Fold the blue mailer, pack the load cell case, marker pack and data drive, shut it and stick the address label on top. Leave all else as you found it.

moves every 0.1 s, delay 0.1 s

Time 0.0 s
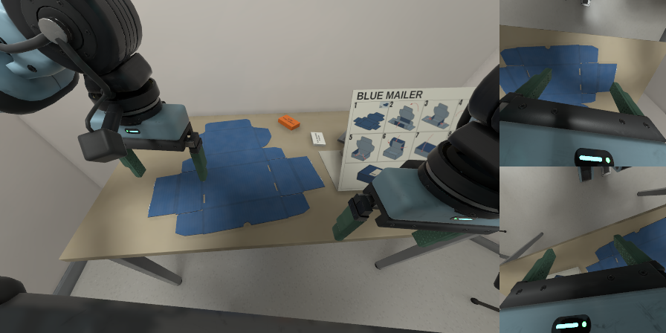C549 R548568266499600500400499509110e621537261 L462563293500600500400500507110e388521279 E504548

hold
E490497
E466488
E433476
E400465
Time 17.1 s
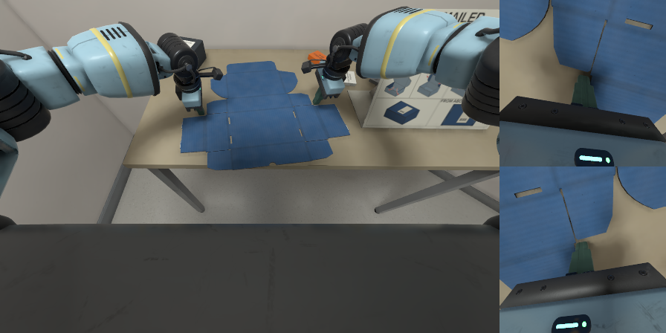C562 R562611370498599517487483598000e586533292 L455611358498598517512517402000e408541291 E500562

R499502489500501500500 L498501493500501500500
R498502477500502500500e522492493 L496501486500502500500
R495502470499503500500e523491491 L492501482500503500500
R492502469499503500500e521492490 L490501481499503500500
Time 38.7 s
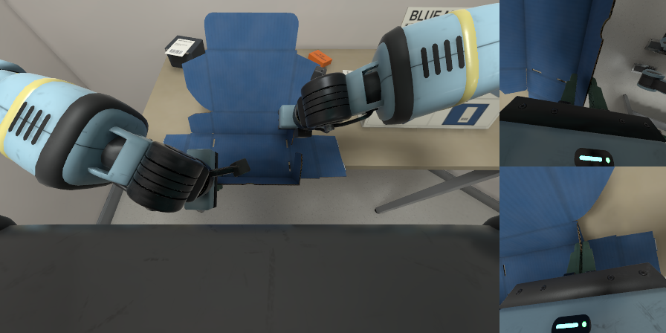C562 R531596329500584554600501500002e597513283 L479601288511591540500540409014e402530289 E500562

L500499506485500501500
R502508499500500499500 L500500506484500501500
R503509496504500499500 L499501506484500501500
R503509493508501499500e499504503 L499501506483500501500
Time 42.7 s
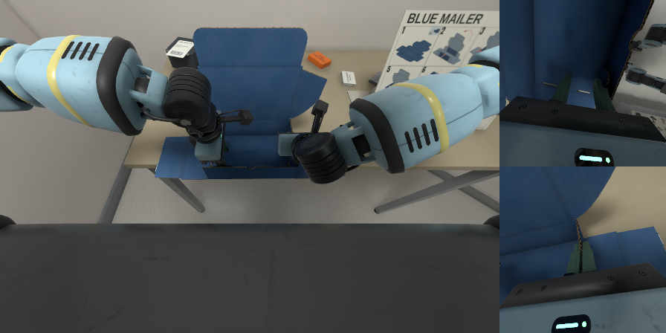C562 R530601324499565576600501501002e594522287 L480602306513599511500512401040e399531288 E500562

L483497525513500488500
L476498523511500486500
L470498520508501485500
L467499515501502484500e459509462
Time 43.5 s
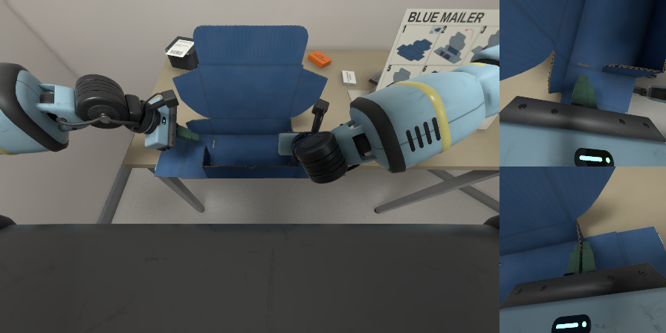C562 R530600324499565576600501500002e594521287 L457599320552582525506526404000e369538263 E500562

L471501518490505486500
L479502529489505489500
L488502539489505491500
L500503536491504493500
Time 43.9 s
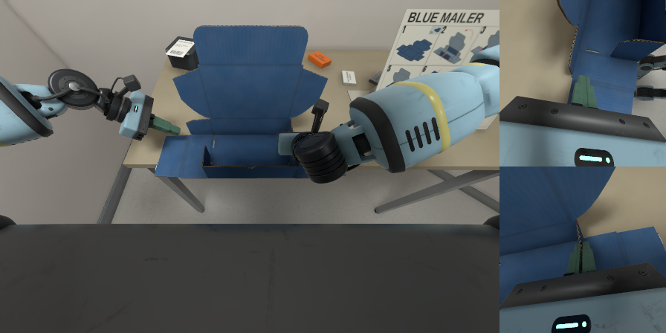C562 R530600324499565576600501500002e595521287 L444599330570571508503508400000e370546263 E500562

L513504525494503496500
L523505512e517502519
L529504500500500500500e509498510
L524503487505498501500
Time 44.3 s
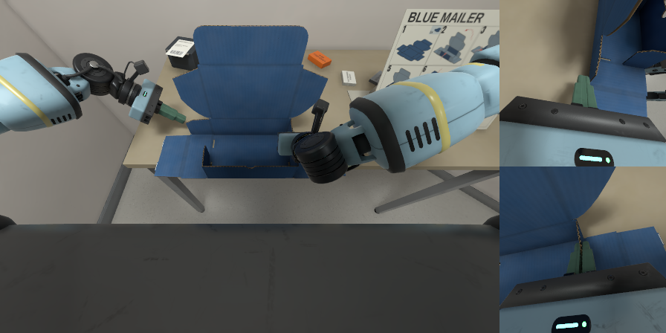C562 R530600324499565576600501500002e594521287 L449600338574567499499500400000e376548271 E500562

L514503475510495502500
L510502470512493505500
L515500471512493508500
L519499478510492508500e495476495
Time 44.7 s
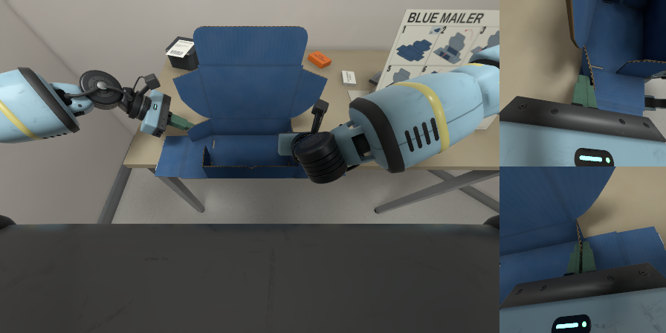C562 R531600324499565576600501500002e595522287 L456601329571569513505513401000e371545265 E500562

L519500486506491508500
L518500491502490509500e508484511
L519500496500488509500e512498515
L520501500500485509500e517504520
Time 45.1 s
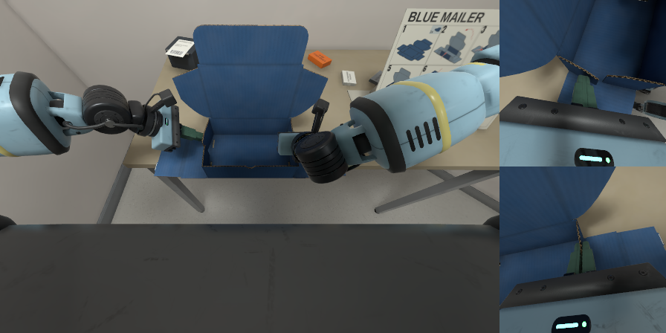C562 R530600324499565576600501500002e595521287 L464600321558576530516525405000e371536266 E500562

L520501503499484509500
L519501506499483508500
L517500509499482504500
L516501510499481501500
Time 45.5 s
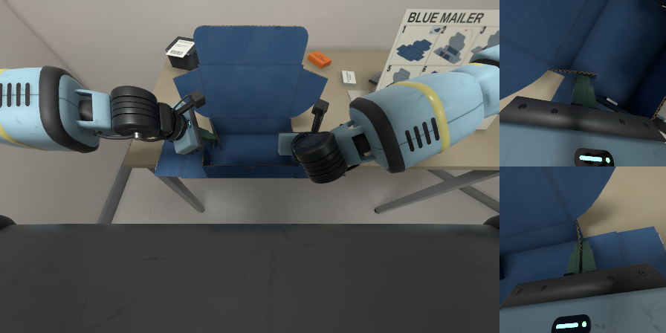C562 R530600324499565576600501500002e594521287 L472600321539582541534528410000e381537276 E500562

L514502512500481500500e526504519
L513501514501482500500e524503517
L512501516502482499500e523505515
L510501516503484499500e522505513
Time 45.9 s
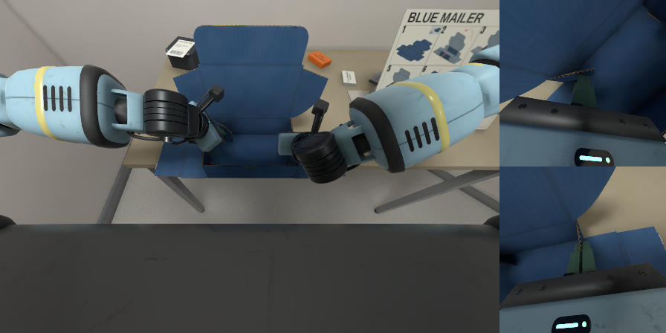C562 R530600324500565576600501500002e594521287 L478600326525582551558529424000e391539284 E500562

L506501510502490499500e512504507
Le504501502
L500501502500500500500
L500502502
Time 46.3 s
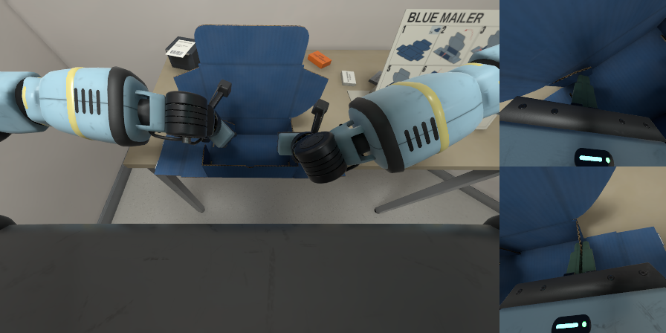C562 R531600324500565576600501499002e594522287 L481600329518581557570530435000e397540287 E500562

L499500500498500500500
L493495492492496497500
L487489486488493494500
L485485484487491492500
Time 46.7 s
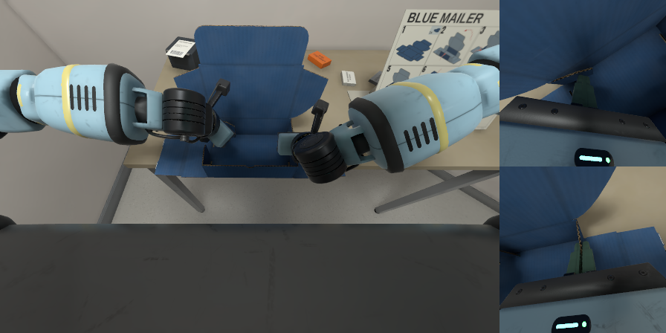C562 R530600324500565576600501499002e594522287 L480599328518583553571526435000e395540286 E500562

L486484484488490490500
L487483485489489489500
L487484486490488489500
L485486487490488489500
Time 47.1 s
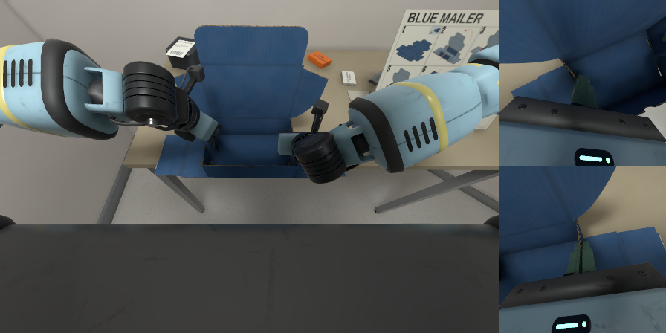C562 R531601324500565576600501499002e594522287 L473592320524588541583504444000e386537280 E500562

L483490488490489489500e475498478
L479496488490490488500e471501472
L477499488490491487500e470505467
L475502487490491487500
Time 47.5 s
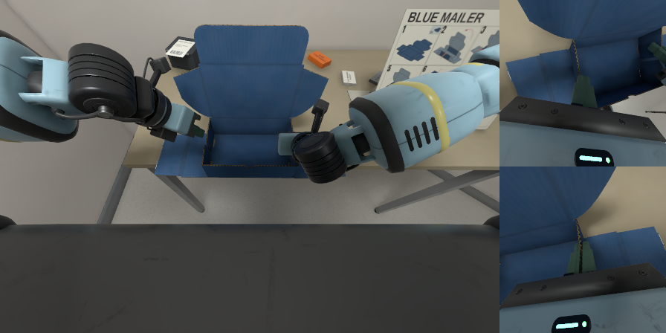C562 R531600324500565576600501499002e594521287 L465586313534588533590481460000e375537270 E500562

L474503488490491487500
L474504488490491487500
L474503488490491487500
L473505488490491487500
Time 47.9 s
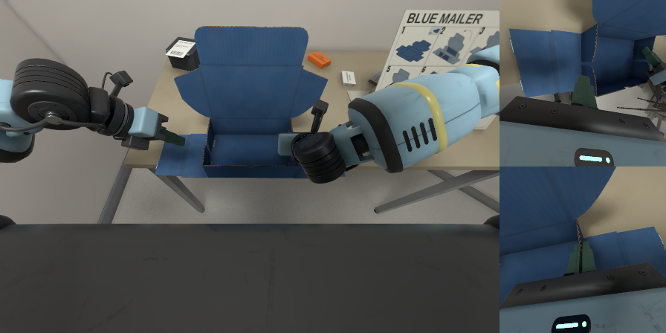C562 R531601324500565576600501499002e594522288 L453588306549583526587456479000e361541249 E500562

L471508489490492488500
L465514490492497491500
L460519490494501493500
L457523491495502494500
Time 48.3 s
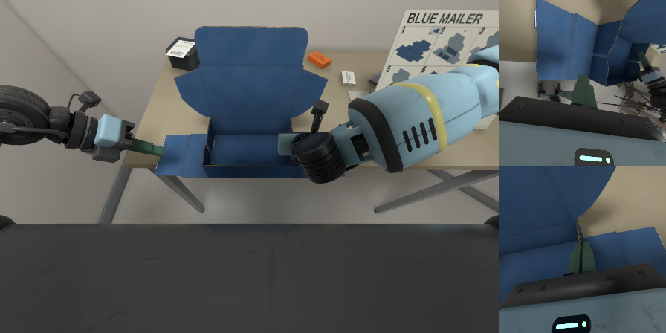C562 R531601324500565576600501499002e594522288 L441591301559578520581441492000e355542235 E500562

L459526492495502495500
L468532494496502497500
L478537497497502498500
L489540501
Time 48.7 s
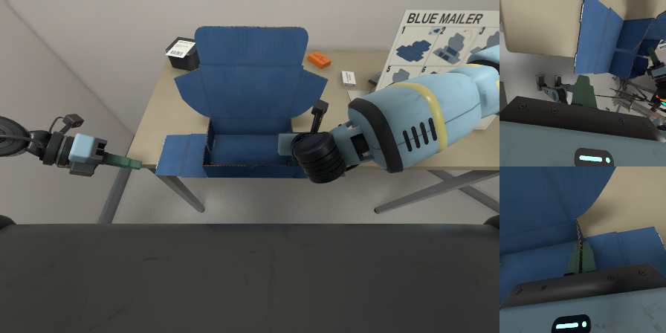C562 R531601324500565576600501499002e594522288 L424602297566574514575434494000e353542224 E500562

L499538504
L511525507499500500500
L519506509
L519485507
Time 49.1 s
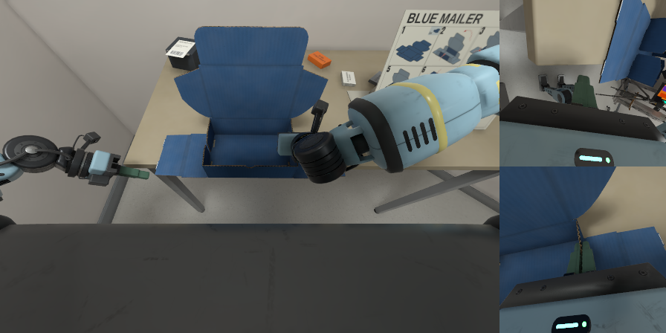C562 R531601324500565576600501499002e594522287 L422616298567573512574433494000e354546229 E500562

L515469505502499501500
L511462504504498505500
L515462504506498508500
L518466504506497512500
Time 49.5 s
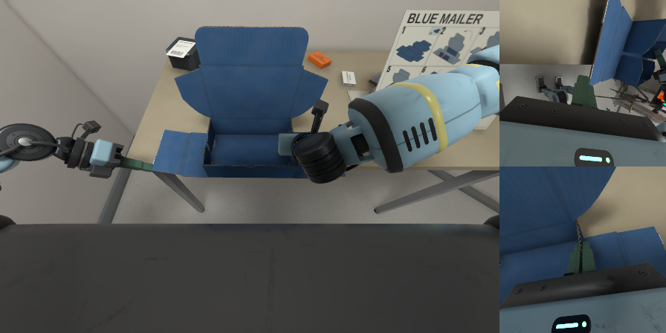C562 R531601324500565576600500499002e594522288 L429605300564575515577436494000e354544230 E500562

L520470504506497514500e502492514
L521474504506497515500
L522477504505497516500
L523479502502497517500
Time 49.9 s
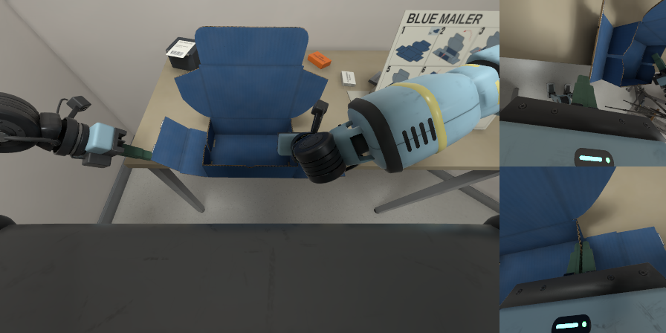C562 R531601324500565576600501499002e594522288 L436592301547585525588453492000e355541234 E500562

L525480502501497517500e519487550
L527482502501497517500e528483556
L530484502501498517500e536480559
L535486502500498516500e544479560
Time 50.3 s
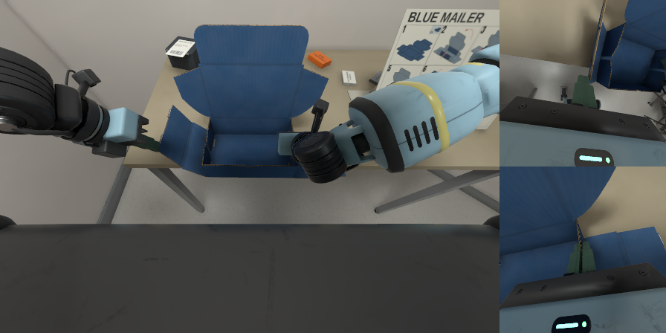C562 R531600324500565576600500499002e594521287 L446582300523593530597477496000e363535254 E500562

L537489502500498514500e551480555
L537494505501498510500e548482544
L534499508502499506500
L528504513502500503500
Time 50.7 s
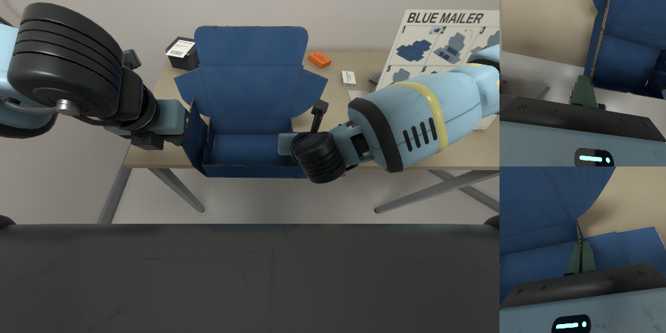C562 R531601324500565576600501499002e594522288 L461577301503595532600497499000e383527277 E500562

L523507517503500501500
L519510519504500500500
L517512520504500499500
L515515521504500499500
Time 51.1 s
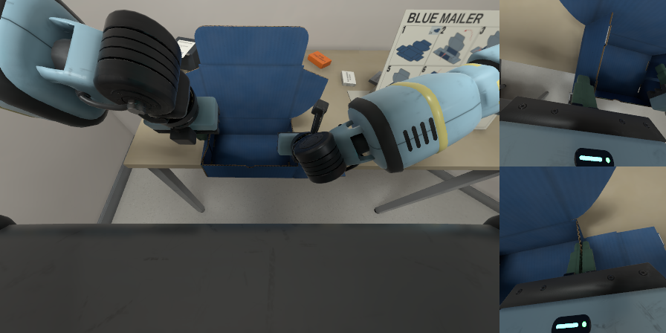C562 R531601324500565576600501499002e594522288 L472579307500593536600501499000e395527285 E500562

L513518522504500500500
L510520521
L506519519e507506504
L503512513e503504502
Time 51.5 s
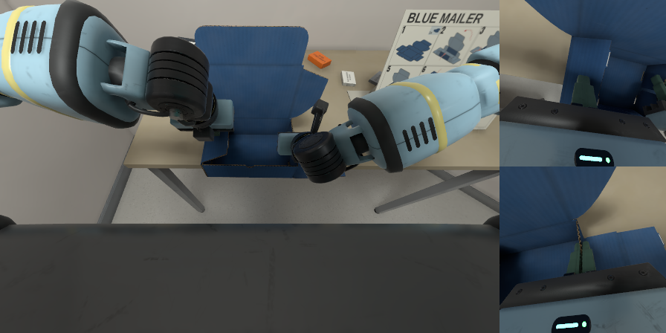C562 R531601324501565576600500499002e594522288 L477586315500591540600500499000e401532289 E500562

Le499501500
L500502503
hold
L499503502500500500540
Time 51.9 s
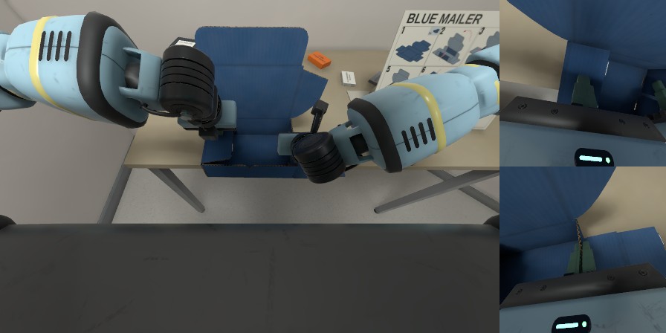C562 R531601324501565576600500499002e594522288 L478589318500591541600500499000e402532289 E500562

L496502505501500500540
L492502508502501500540
L489501509503501500540
L488501510503500500527
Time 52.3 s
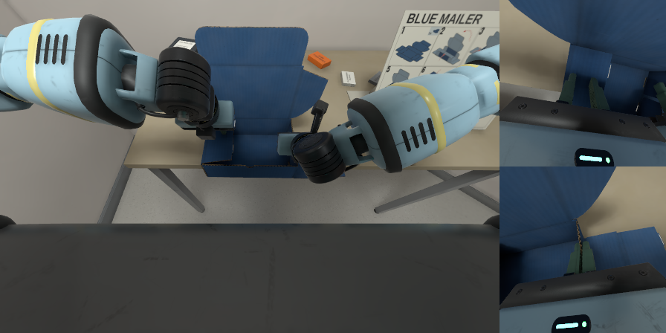C562 R531601324501565576600500499002e594522288 L476589319501591542600500498033e400533288 E500562

L489502510503500500500
L490503510503500500500
L494511508
L500519506
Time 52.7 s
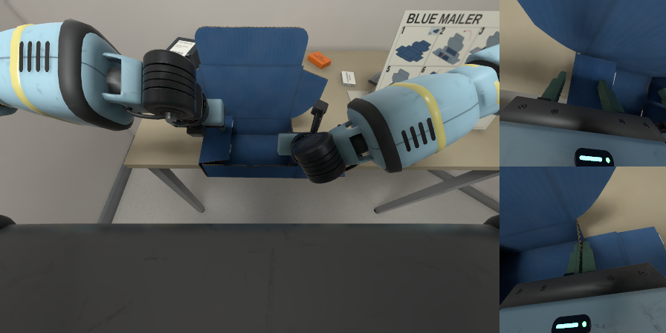C562 R531601324501565576600500499002e594522288 L471589322502589547600499498060e395534286 E500562

L504523504
L505523503500500500488
L503524503
L500524503499500501482e503509502
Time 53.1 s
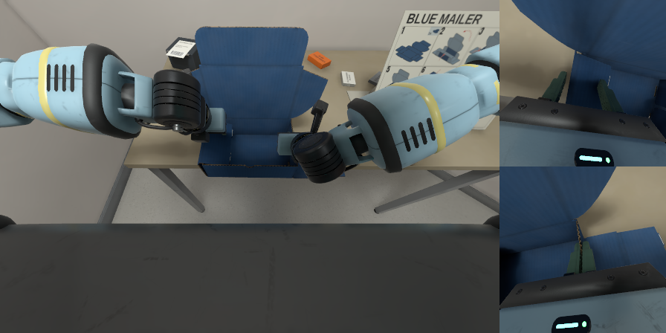C562 R531601324501565576600500499002e594522288 L472598324502588547600499498048e396540287 E500562

L497520504e501505501
L494515504500500500494
L493509503
L494504503500500501479
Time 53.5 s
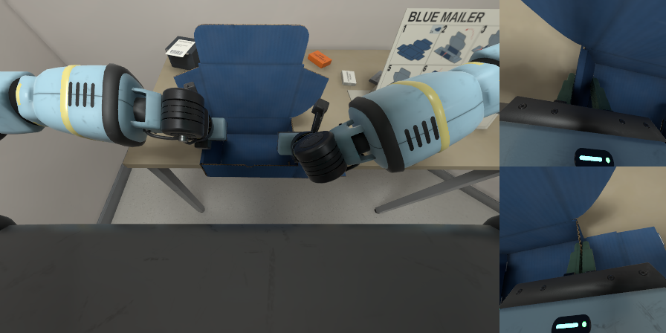C562 R531600324501565576600501499002e594521287 L470604324502588547600499498030e395541286 E500562

L494501502
L491499503500499501490
L492500503500499501490
L495501503500500502492
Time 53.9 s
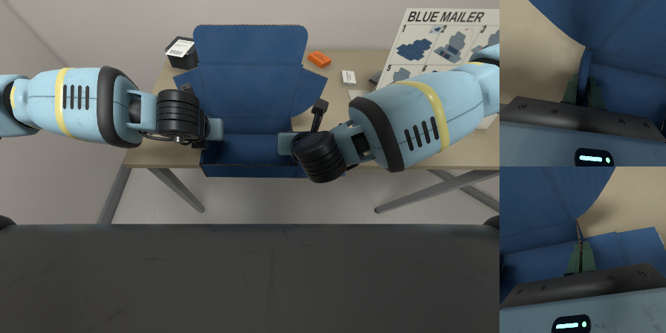C562 R530600324500565576600501500002e594521287 L469604324502588547600498498015e393541285 E500562

L496502502500500503494
L496502502500500502494
L497502502500500501495
L497502502500500501495
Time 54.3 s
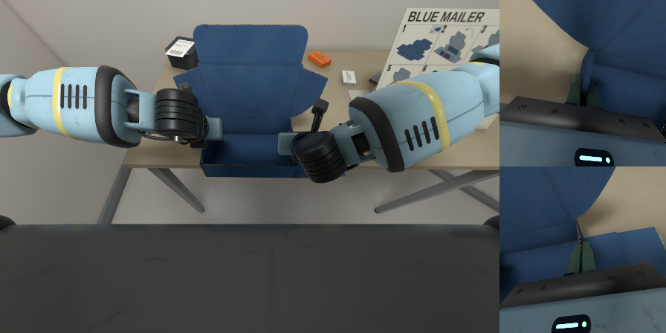C562 R530600324500565576600501500002e594521287 L468603324502588547600499498010e393541285 E500562

L497502502500501501495
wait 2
L497508502500501500505
L497514502
L497519502
